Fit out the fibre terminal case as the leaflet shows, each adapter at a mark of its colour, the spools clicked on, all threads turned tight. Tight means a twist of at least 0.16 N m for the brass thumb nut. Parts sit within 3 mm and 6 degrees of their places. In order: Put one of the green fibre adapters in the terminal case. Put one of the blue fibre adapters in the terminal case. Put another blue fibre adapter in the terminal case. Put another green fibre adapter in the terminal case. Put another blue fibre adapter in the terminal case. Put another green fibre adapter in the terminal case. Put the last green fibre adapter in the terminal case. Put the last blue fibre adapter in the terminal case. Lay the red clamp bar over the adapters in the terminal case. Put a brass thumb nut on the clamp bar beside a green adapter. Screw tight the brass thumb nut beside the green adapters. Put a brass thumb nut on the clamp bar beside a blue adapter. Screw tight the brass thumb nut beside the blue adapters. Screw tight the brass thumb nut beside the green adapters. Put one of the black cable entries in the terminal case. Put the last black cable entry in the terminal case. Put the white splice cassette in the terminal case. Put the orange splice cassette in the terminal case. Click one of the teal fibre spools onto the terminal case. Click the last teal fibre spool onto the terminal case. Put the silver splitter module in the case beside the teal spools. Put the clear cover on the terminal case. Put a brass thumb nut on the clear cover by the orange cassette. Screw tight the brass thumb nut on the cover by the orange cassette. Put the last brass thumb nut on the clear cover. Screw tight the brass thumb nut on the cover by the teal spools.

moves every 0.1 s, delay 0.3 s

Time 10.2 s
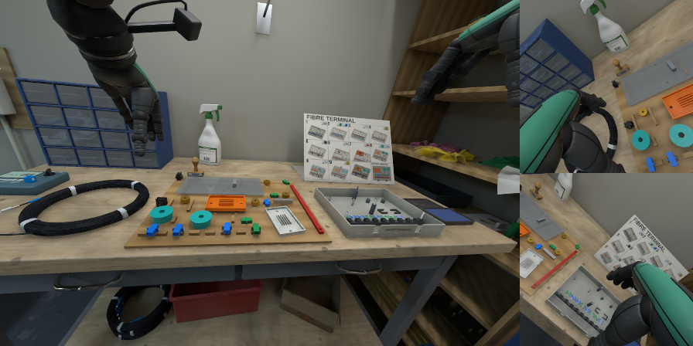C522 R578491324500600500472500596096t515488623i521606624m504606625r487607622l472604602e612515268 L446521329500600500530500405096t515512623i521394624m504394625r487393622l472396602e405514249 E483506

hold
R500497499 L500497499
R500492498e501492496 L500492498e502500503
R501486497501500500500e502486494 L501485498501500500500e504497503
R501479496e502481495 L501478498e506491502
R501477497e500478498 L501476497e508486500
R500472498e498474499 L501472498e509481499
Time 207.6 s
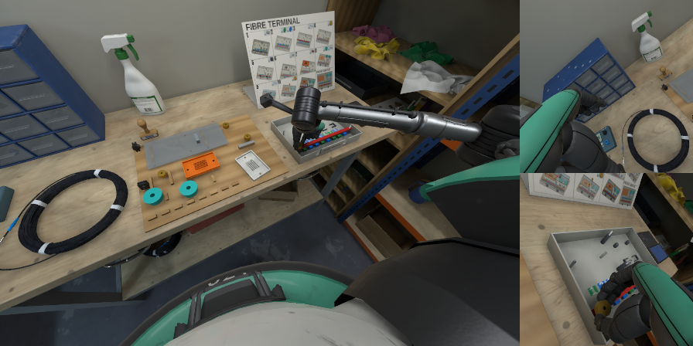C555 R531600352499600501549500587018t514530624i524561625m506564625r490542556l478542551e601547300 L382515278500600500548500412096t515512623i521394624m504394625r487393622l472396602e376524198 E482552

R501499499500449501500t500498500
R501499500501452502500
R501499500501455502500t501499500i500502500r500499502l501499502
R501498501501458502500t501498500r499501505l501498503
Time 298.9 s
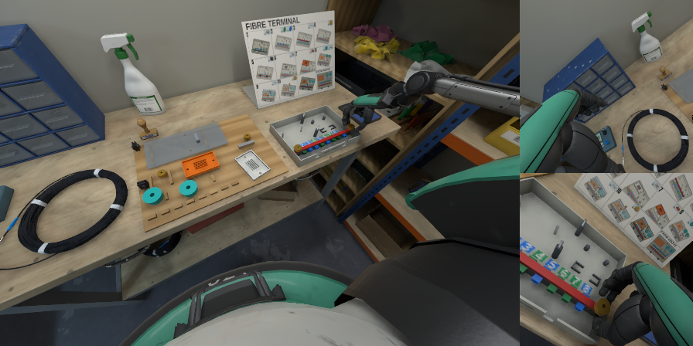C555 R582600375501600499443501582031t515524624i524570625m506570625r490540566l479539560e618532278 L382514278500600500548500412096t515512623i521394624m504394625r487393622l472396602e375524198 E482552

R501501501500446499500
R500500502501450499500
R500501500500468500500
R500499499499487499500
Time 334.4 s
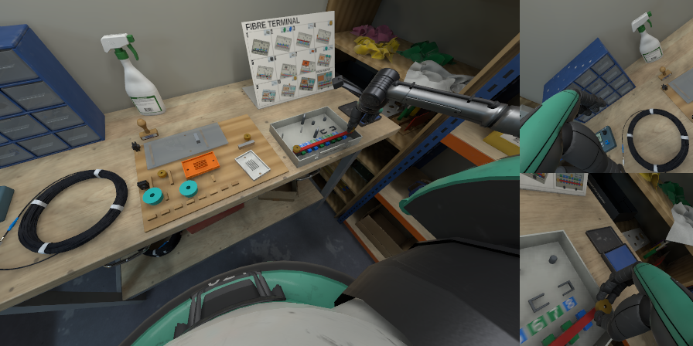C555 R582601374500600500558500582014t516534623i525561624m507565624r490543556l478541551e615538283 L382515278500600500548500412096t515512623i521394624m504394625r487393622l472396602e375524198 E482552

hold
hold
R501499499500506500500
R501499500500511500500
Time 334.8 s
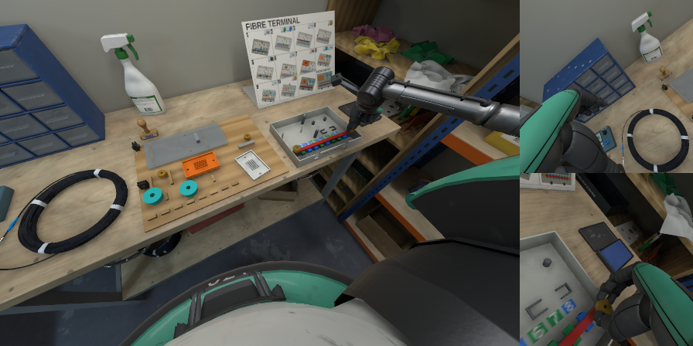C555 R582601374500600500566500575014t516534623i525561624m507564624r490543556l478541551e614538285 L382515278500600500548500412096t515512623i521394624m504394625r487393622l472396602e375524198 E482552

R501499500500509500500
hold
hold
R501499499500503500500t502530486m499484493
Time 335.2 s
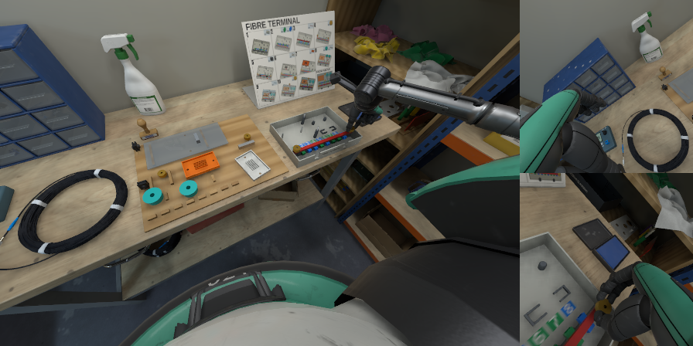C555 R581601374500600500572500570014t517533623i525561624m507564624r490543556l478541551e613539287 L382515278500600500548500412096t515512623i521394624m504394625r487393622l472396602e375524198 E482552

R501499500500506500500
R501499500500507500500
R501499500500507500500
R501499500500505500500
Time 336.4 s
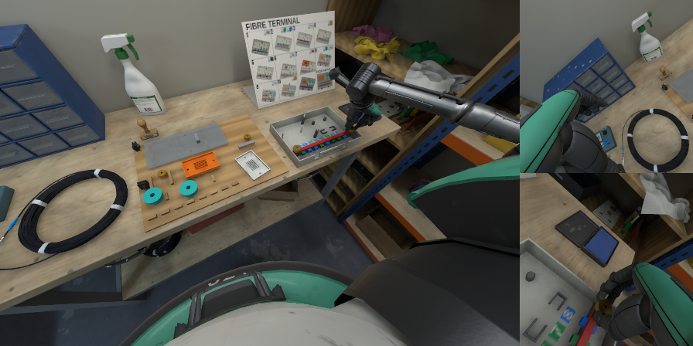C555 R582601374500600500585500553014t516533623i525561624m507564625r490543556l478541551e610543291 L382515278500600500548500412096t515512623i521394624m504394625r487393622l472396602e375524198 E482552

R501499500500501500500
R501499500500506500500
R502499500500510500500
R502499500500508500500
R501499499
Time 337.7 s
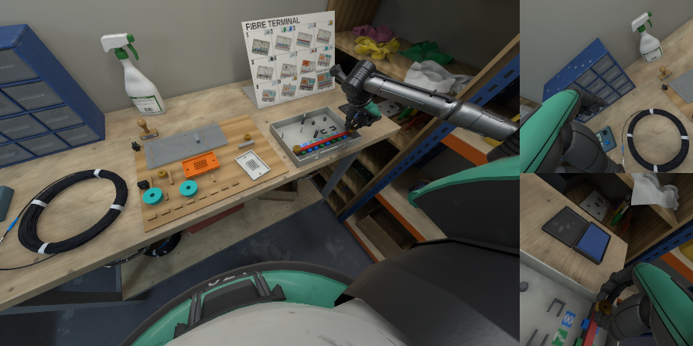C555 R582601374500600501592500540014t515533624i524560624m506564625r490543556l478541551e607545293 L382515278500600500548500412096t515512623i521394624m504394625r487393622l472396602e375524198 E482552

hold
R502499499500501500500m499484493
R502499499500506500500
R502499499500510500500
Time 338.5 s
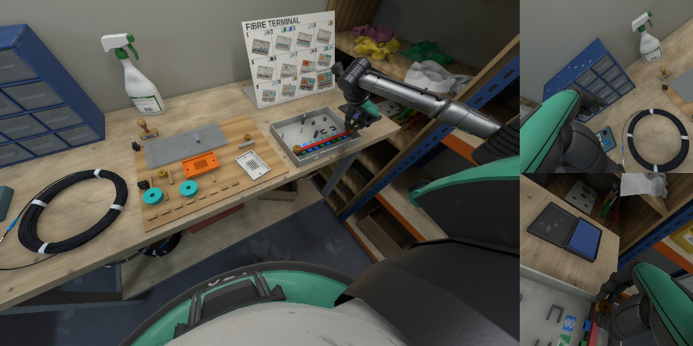C555 R582601374500600500597500526014t515533624i524560624m506564625r490543556l478541551e604547296 L382515278500600500548500412096t515512623i521394624m504394625r487393622l472396602e375524198 E482552

R502498499500511499500
R502499500500509500500
hold
hold
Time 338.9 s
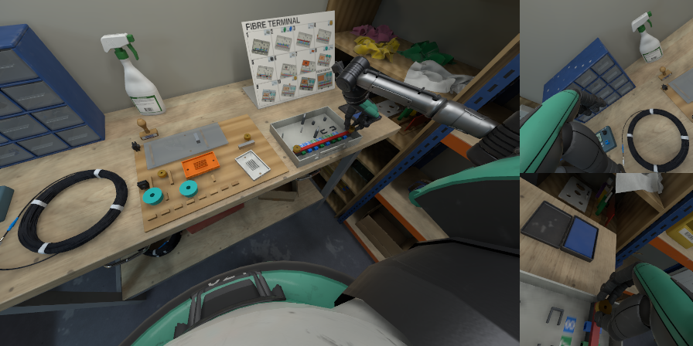C555 R582601374500600500598500518014t515533624i524560624m505564625r490543556l478541551e603547297 L382515278500600500548500412096t515512623i521394624m504394625r487393622l472396602e375524198 E482552

hold
Rt501522491i498492497m500489495
Rt500508498i499497499m500496499
Rt500499500i500501500m500501500
Rt500499500
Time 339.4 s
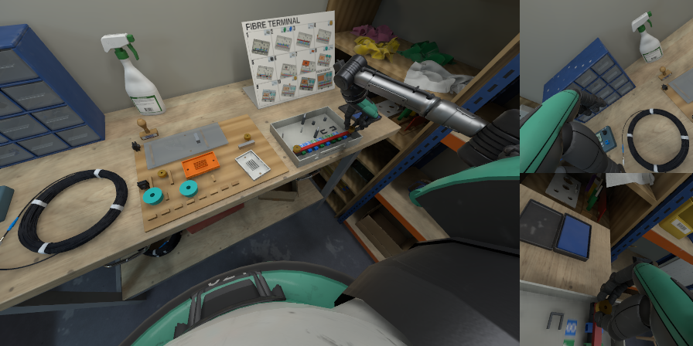C555 R582601374500600500599500510014t515532624i524560624m505564625r490543556l478541551e602548298 L382515278500600500548500412096t515512623i521394624m504394625r487393622l472396602e375524198 E482552

Rt500499500i500502500m500502500
R500499499t500499499i500503500m500503500
Rt500495499i500506500m500506500r500499501l500499501
Rt500493500i500507501m500506500r500500503
Ri500506501m501503500r500499504l501498505
Rt500497501i500504501r500497505l501499504
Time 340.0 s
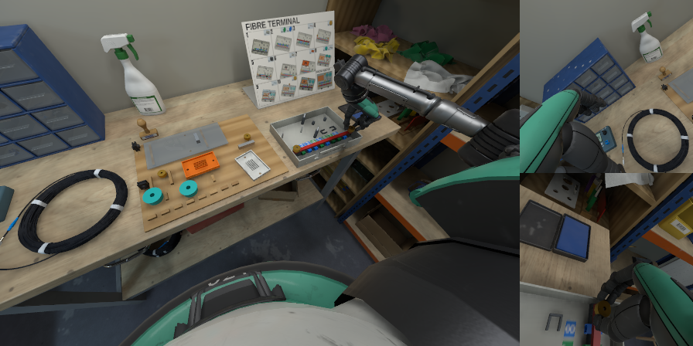C555 R582600374500600500599500510021t515528624i524562624m505566625r490543556l478541551e602548298 L382515278500600500548500412096t515512623i521394624m504394625r487393622l472396602e375524198 E482552

Rr500498506
Rt500501500l500500502
R500499499500496500500r500501503
R500499499500477500500r500500502l500500502
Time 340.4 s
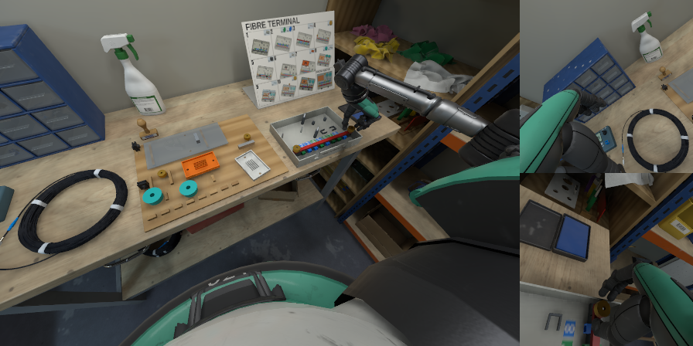C555 R582600374500600500599500511033t515522624i524570625m506571625r490542560l478539555e602548298 L382515278500600500548500412096t515512623i521394624m504394625r487393622l472396602e375524198 E482552

R500499499500456500500r500500502
R499500498500445501500l501500502
R499500497500442501500
R499500497501442501500
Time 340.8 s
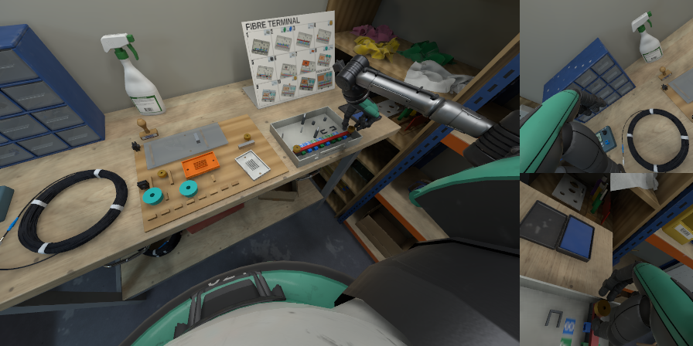C555 R582600374500600500597500523033t515523624i524570625m506571625r490541565l478539557e604547296 L382515278500600500548500412096t515512623i521394624m504394625r487393622l472396602e375524198 E482552

R498500498501443501500l500500501
R496500498501448502500
R494500499501453502500i501491499
R494499498501457502500i502488498
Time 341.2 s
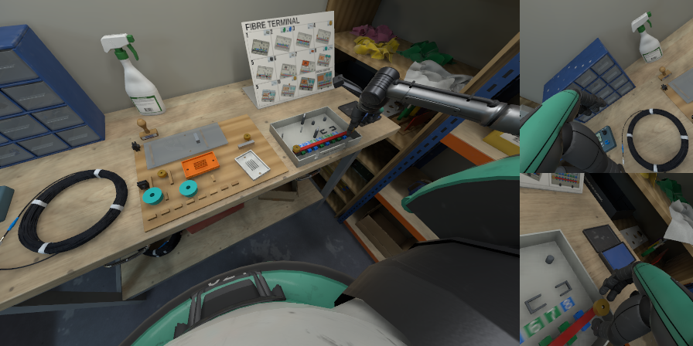C555 R582601374501600499551500586035t515523624i523575626m506571625r490541566l479539559e616536282 L382515278500600500548500412096t515512623i521394624m504394625r487393622l472396602e375524198 E482552

R493499498501459502500i503487498
R494499498500461502500i503486498
R495499499501465501500i504494499
R494499499501478501500i504495500
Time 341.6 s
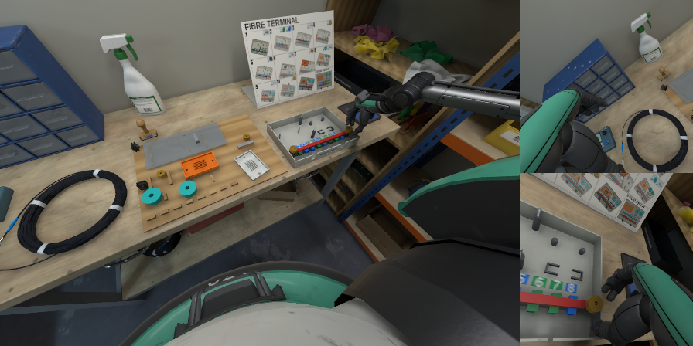C555 R583601373502600499487501599036t515523624i521578626m506571625r490541566l479539559e619529275 L382514278500600500548500412096t515512623i521394624m504394625r487393622l472396602e375524198 E482552

Rt484506500i504499500m500498500r500500499
Rt484513498i504495499m500494499r500500497l500500498
Rt485519496i504492498m500492498l501500497
Rt490517496i503491498l501500498
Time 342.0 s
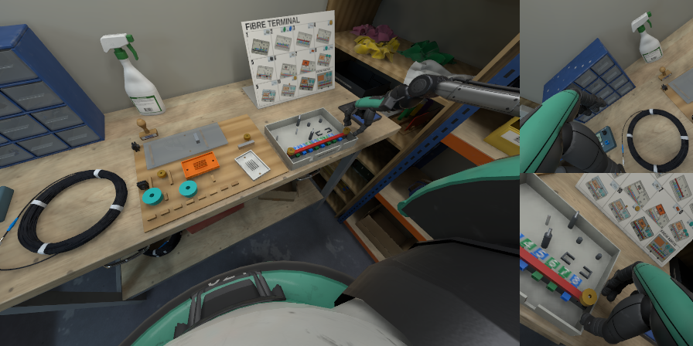C555 R583601373501600500448500585035t533521624i519574625m506571625r490541566l478539559e619530276 L382515278500600500548500412096t515512623i521394624m504394625r487393622l472396602e375524198 E482552

Rt494503499i501498500m500500499r499500500l501500500
Rt496487503i501506501m500509502r500500502l500500502
Rt494480504i501508501m500512502
R501500500500499500500i501507501r500500502l500500502
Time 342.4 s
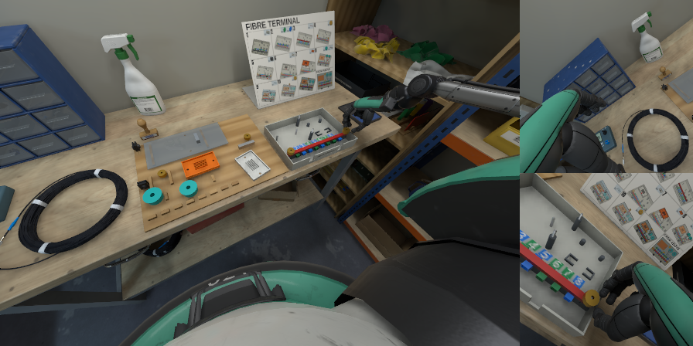C555 R582601373500600500446500584016t520535622i522568624m506564624r490540564l479539557e619530276 L382515278500600500548500412096t515512623i521394624m504394625r487393622l472396602e375524198 E482552

hold
hold
Rt500499500
R500497500
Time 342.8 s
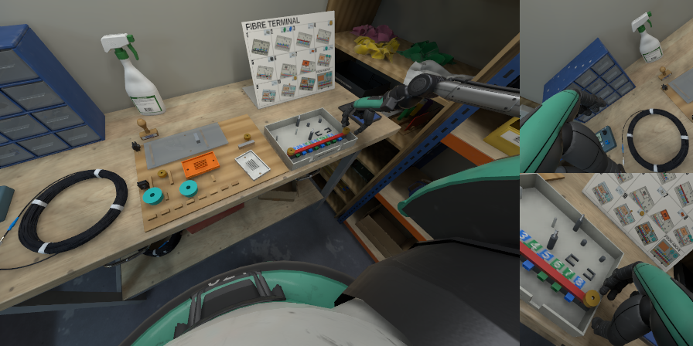C555 R582601373500600500444500583037t515522624i523574625m506574625r490540565l479539559e619530276 L382515278500600500548500412096t515512623i521394624m504394625r487393622l472396602e375524198 E482552

R500490500
R500486500
R500490499
hold
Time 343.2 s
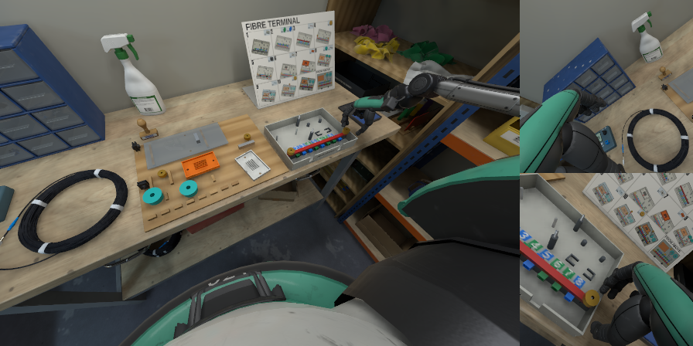C555 R582601373500600500444500583041t515519624i524575625m506575625r490540566l479539560e619530276 L382515278500600500548500412096t515512623i521394624m504394625r487393622l472396602e375524198 E482552

hold
hold
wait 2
R499500500
hold
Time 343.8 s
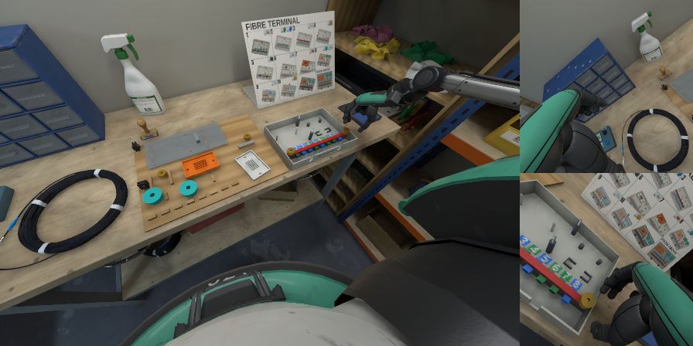C555 R582597373500600500444500583041t515519624i524575625m506575625r490540566l479539560e620529275 L382515278500600500548500412096t515512623i521394624m504394625r487393622l472396602e375524198 E482552

hold
R490501495
R482502490t500503500i500497500m500498500
R486506492t500505500i500498500m500499500
R495509497t501513498i500494499m500495499r500500498l500500498
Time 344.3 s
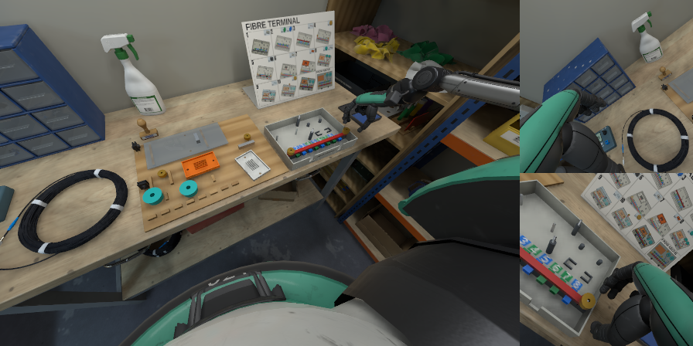C555 R581597373500600500444500583041t515519624i524575625m506575625r490540566l479539560e620529276 L382515278500600500548500412096t515512623i521394624m504394625r487393622l472396602e375524198 E482552

R499507500t500501500i500499500m500499500r501500500l501500500
Rm500499500r500500501
Rr500500501l500500501
hold
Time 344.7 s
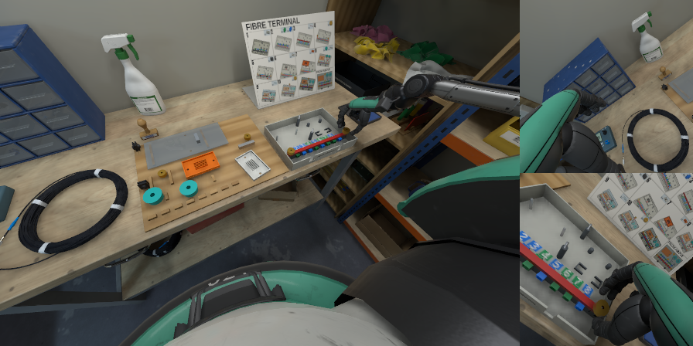C555 R577600370500600500444500583030t515526624i524571625m506572625r490540565l478539559e620529275 L382515278500600500548500412096t515512623i521394624m504394625r487393622l472396602e375524198 E482552

Rt500501500i500498500m500498501
R500501500500499500500t500504499m500499500
R500502500500498500500t501511498i500495499m500496499r500500498l501500498
R500502500500498500500t500504500i500496500m500496500r500499500l501500500
Rt500507501i500491500m500491501r500500501
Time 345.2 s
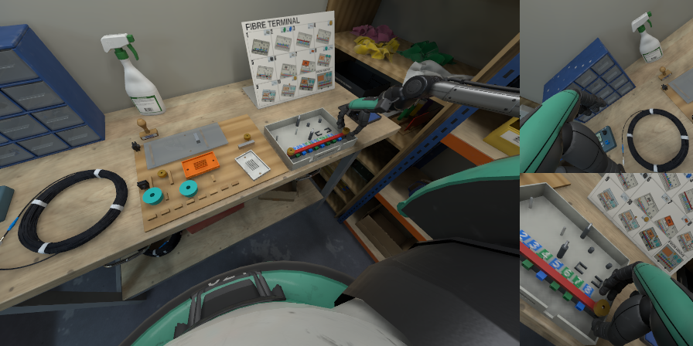C555 R577600370500600500444500583035t515522624i524572625m506572625r490540566l478539560e620529275 L382515278500600500548500412096t515512623i521394624m504394625r487393622l472396602e375524198 E482552

Rt500501500i500496500m500497500r500500501l500500501
Rt501516495i499492498m500492497r500501498l500500499
Rt503528488i498488495m499488493r500500497l500500497
Rt504532486i498485494m499485493r500500497
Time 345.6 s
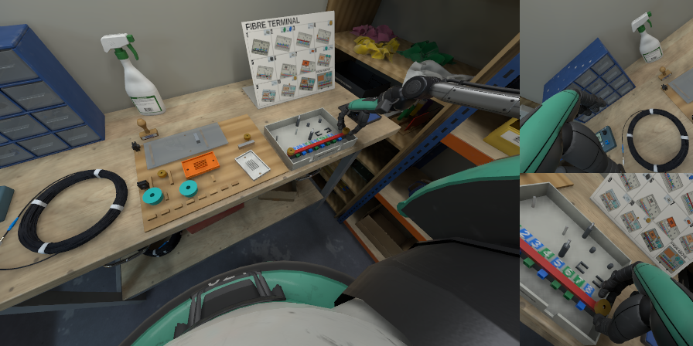C555 R577601370500600500442500582022t515529624i524566625m506567625r490540566l479539559e620529276 L382515278500600500548500412096t515512623i521394624m504394625r487393622l472396602e375524198 E482552

Ri498485494m499485493r500500497l501500497
Rm500485494r500500497
Rt503524491i498489497m500488496r500500497l501501498
R500499500500501500500r500500497l500500498
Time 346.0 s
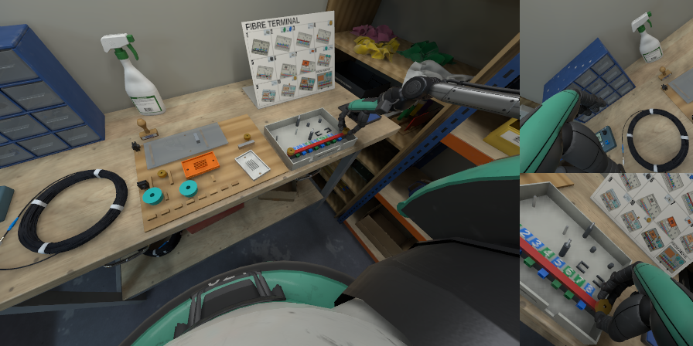C555 R577601370500600500442500582016t515533623i523563625m506564624r490540564l479539557e620529276 L382515278500600500548500412096t515512623i521394624m504394625r487393622l472396602e375524198 E482552

R499499500500505501500l500500498
R499499500500510501500t503528488i497487495m500486494r500501497l500500498
R499499500500513500500t503527488l500501498
R499499500500513500500t503528488
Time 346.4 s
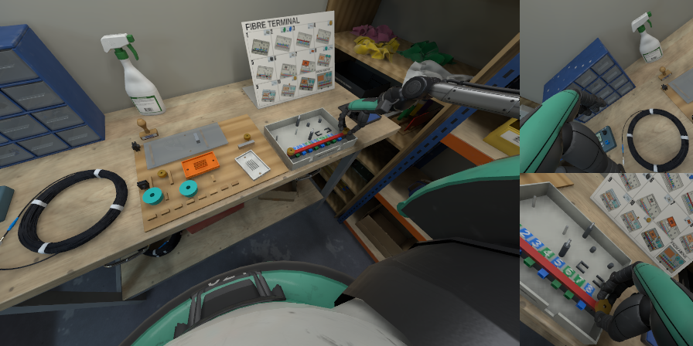C555 R577601370500600500442500582015t515533623i524562625m505564625r490540560l479540554e620529276 L382515278500600500548500412096t515512623i521394624m504394625r487393622l472396602e375524198 E482552

R499499500500513500500r499501499l500501499
R499499500500513500500t503530486i498486494m501485493r499501499l500501499
R499499500499513500500t504533484i498484494m501484492
R499499500499513500500r500501499l500501499
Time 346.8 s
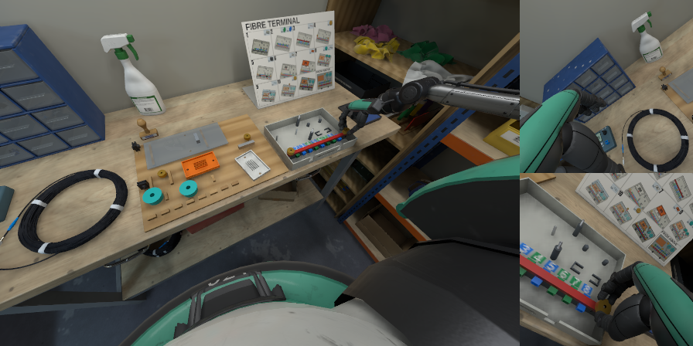C555 R577601370500600500455500589015t515533623i523562625m505564625r490541558l479540552e620528274 L382515278500600500548500412096t515512623i521394624m504394625r487393622l472396602e375524198 E482552

R499499500500513500500m499483492
R499499500500513500500r500501499
R499499500500513500500
R499499500500513500500t505531485i497486494m500484492
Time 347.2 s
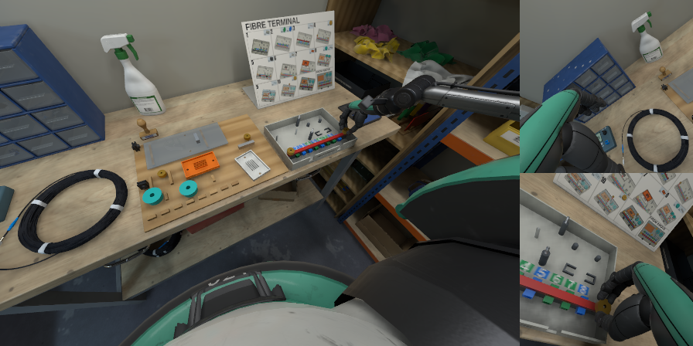C555 R577601370500600500472500596014t515533623i524562624m506564625r490542557l478541551e620528274 L382515278500600500548500412096t515512623i521394624m504394625r487393622l472396602e375524198 E482552

R500499500500508500500
hold
hold
hold
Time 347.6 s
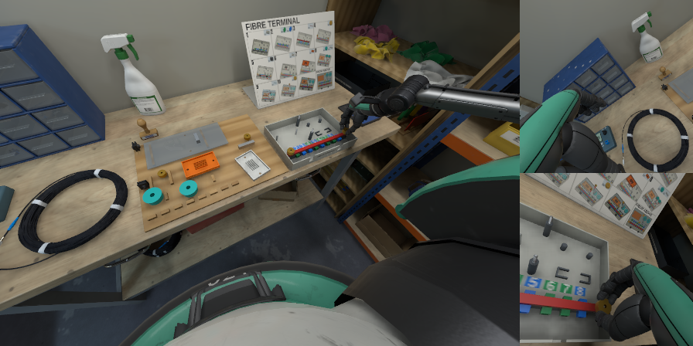C555 R576601370500600501493499600014t514534623i524561624m505564625r490543556l478542551e620528275 L382515278500600500548500412096t515512623i521394624m504394625r487393622l472396602e375524198 E482552

hold
hold
R499498500
Rt504532485i497484494
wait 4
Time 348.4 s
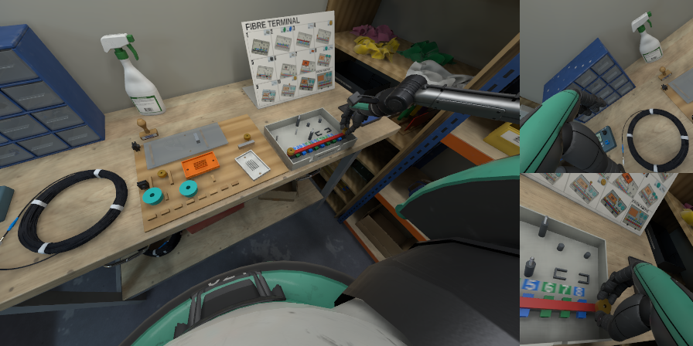C555 R577601370500600500495500600014t515534623i524562624m505564625r490543556l478542551e620529275 L382515278500600500548500412096t515512623i521394624m504394625r487393622l472396602e375524198 E482552

hold
Rt504531486m500484493
R499498500500503500500
R499498500499508500500
R500498500500510499500
Rt504530486i497485495
R500498500500502500500
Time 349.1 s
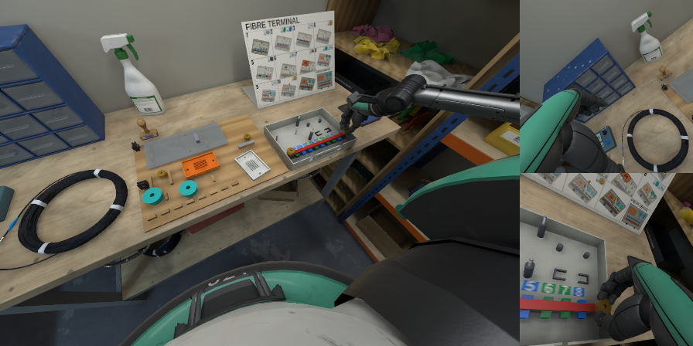C555 R576601370500600500497500600014t515534623i524562624m505564625r490543556l478542551e620529275 L382515278500600500548500412096t515512623i521394624m504394625r487393622l472396602e375524198 E482552

hold
hold
R500499500500506500500t504529487i497486494m500485493
R500499500500511500500
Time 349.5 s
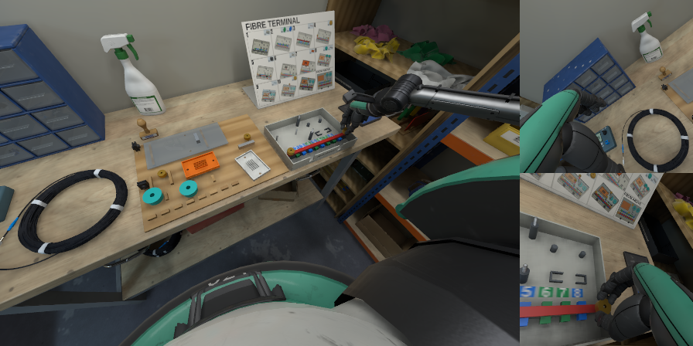C555 R576601370500600500506500600014t515534623i524562625m505564625r490543556l478542551e619529276 L382515278500600500548500412096t515512623i521394624m504394625r487393622l472396602e375524198 E482552

R500499500500509500500t504528488m500486494
Rt503521492i498490497m501489496r500501500
Rt502520493m501490496
hold
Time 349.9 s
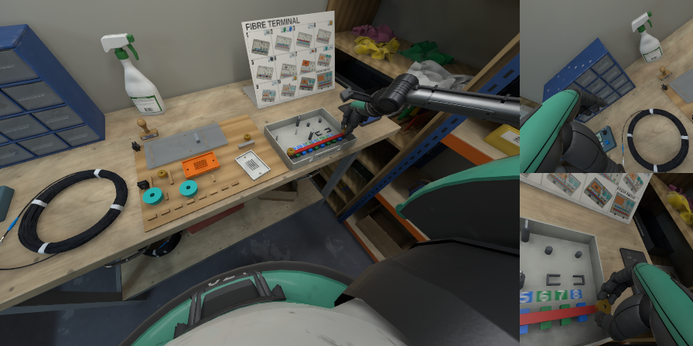C555 R576601371500600500513500599014t515533623i524562625m505564625r490543556l478542551e619530276 L382515278500600500548500412096t515512623i521394624m504394625r487393622l472396602e375524198 E482552

R500499499500501500500
R500499499500506499500
R500499500499510499500
R500499500499508500500t502521492i498489496
hold
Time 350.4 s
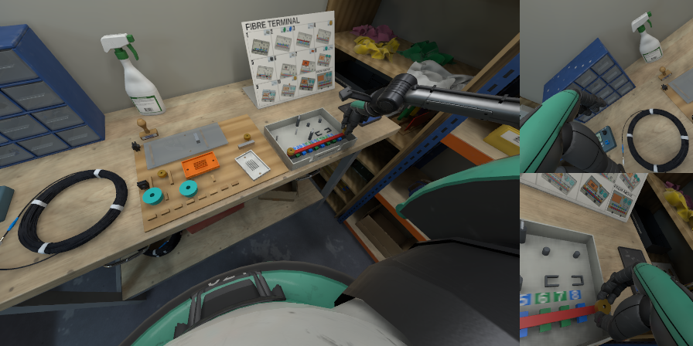C555 R576601371500600500517500599015t515533624i524562625m506564625r490543556l478542551e619531277 L382515278500600500548500412096t515512623i521394624m504394625r487393622l472396602e375524198 E482552

hold
R500499499500506500500t503523491m499489495
R500499499500511500500
hold
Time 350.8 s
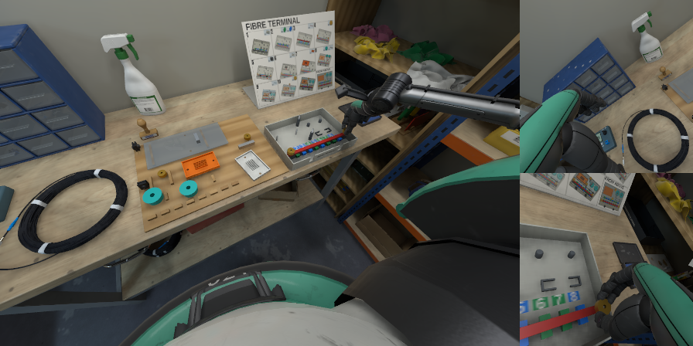C555 R577601371500600500527500596015t515533624i524562625m507565625r490543556l478542551e618532278 L382515278500600500548500412096t515512623i521394624m504394625r487393622l472396602e375524198 E482552

R500499500500503500500i498488496m500488495
hold
hold
R500499500500506500500
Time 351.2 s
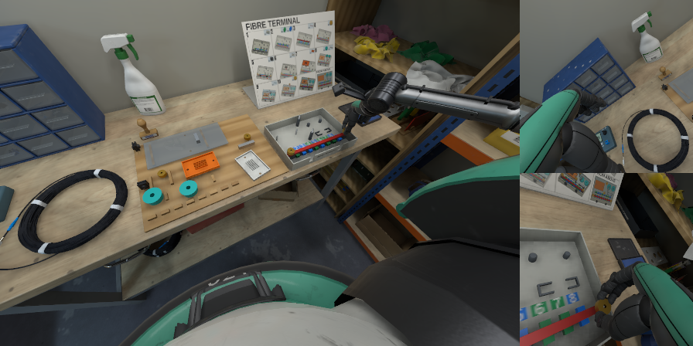C555 R576601370500600500536500593015t515533624i524562625m506565625r490543556l478542551e618534279 L382515278500600500548500412096t515512623i521394624m504394625r487393622l472396602e375524198 E482552

R500499500500511499500
R500499500500509499500
hold
hold
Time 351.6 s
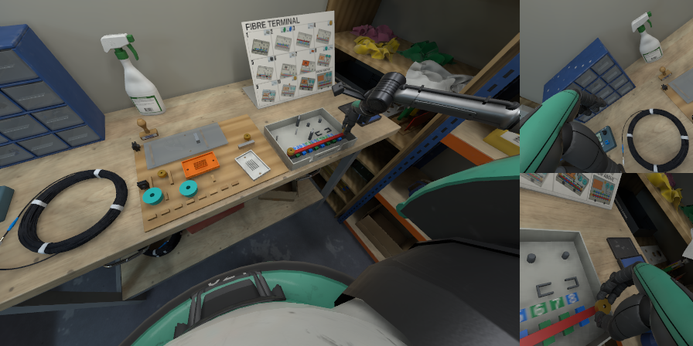C555 R576601371500600500539500592015t515533624i524562625m506565625r490543556l478542551e617534280 L382515278500600500548500412096t515512623i521394624m504394625r487393622l472396602e375524198 E482552

R501499499500506500500
R501499500500511500500
hold
R501499500500503500500
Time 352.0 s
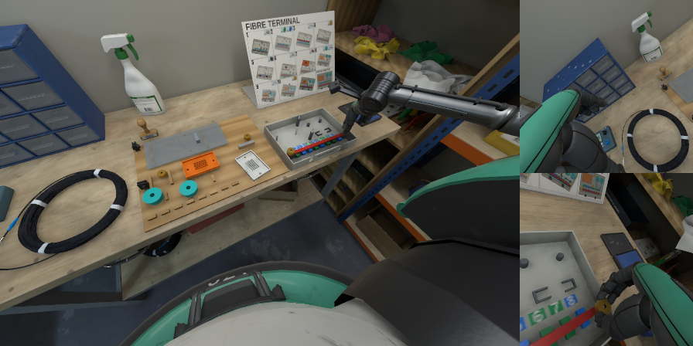C555 R576601371500600500546500589015t515533624i524562625m506564625r490543556l478542551e617536281 L382515278500600500548500412096t515512623i521394624m504394625r487393622l472396602e375524198 E482552

hold
Rt504526489i497487495m500487495
R501499499500501500500t505531485i496485493m500485493
R501499500500506500500t505532484i496484493m499484493
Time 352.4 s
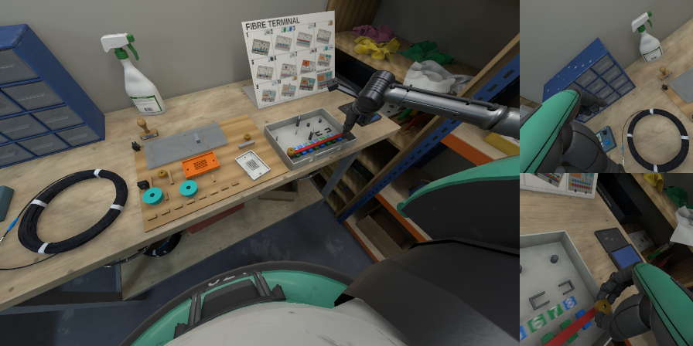C555 R576601371500600500555500584015t515533624i524562625m506564625r490543556l478542551e616538283 L382515278500600500548500412096t515512623i521394624m504394625r487393622l472396602e375524198 E482552

R501499500499510500500
R501498500499508500500t504530486i498484494m499485493
R501498500500504500500t504532484i498483493m500484492
Rt504533483i497482493
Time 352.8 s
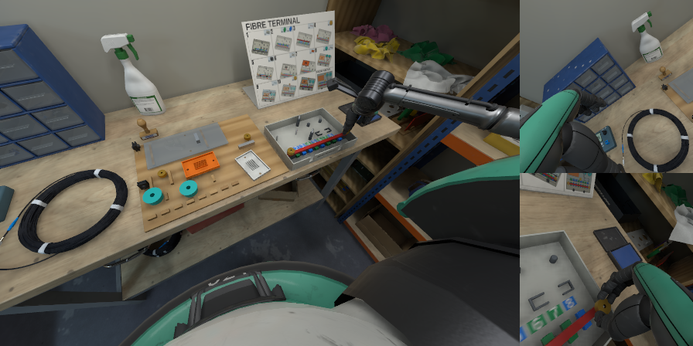C555 R576601371500600500556500583015t515533624i524562625m507564625r490543556l478542551e615538283 L382515278500600500548500412096t515512623i521394624m504394625r487393622l472396602e375524198 E482552

Rt504533484i497483493m500484493
Rt504532485
R501498500500504500500
R501498500500507500500
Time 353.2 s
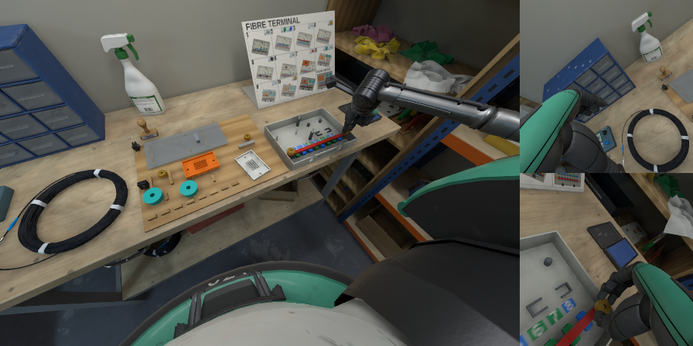C555 R576601371500600500564500577014t516534623i524562624m505564625r490543556l478542551e614540285 L382515278500600500548500412096t515512623i521394624m504394625r487393622l472396602e375524198 E482552

R501498500500509500500t503531485i497484494m500485493
R501498500500509500500t503530486
R501498500500506499500i496485494m500486493
Rt503529487m500486494
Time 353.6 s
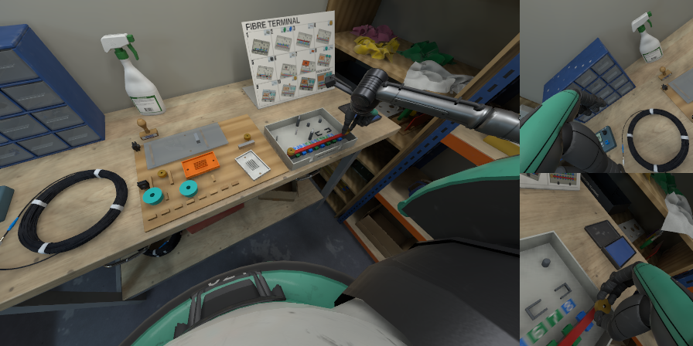C555 R576601371500600500567500574014t516534623i524562624m506564625r490543556l478542551e614541285 L382515278500600500548500412096t515512623i521394624m504394625r487393622l472396602e375524198 E482552

hold
hold
R501498499500503500500
R501498499500506500500
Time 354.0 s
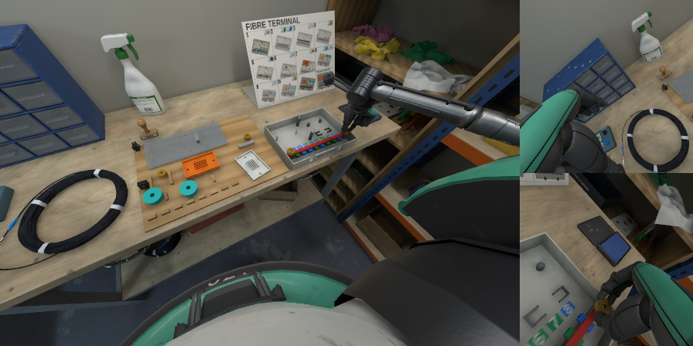C555 R576601371500600500573500568015t516533623i523562624m506564625r490543556l478542551e612543287 L382515278500600500548500412096t515512623i521394624m504394625r487393622l472396602e375524198 E482552

R501498500500508500500
R501498500500508500500
hold
hold
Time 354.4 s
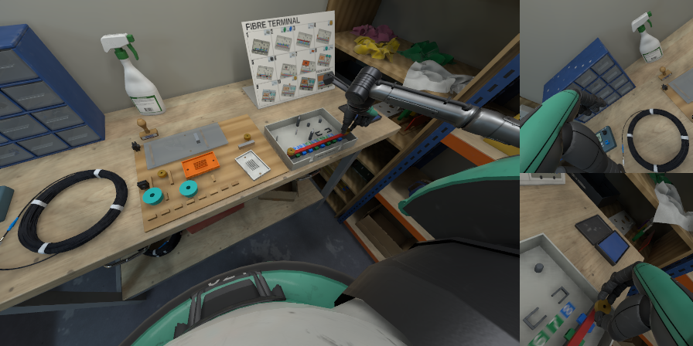C555 R576600371500600500576500565015t515533624i523562624m506564625r490543556l478542551e612543288 L382515278500600500548500412096t515512623i521394624m504394625r487393622l472396602e375524198 E482552

R502498499500506500500
R502498499500511500500
R501498500500509500500
hold
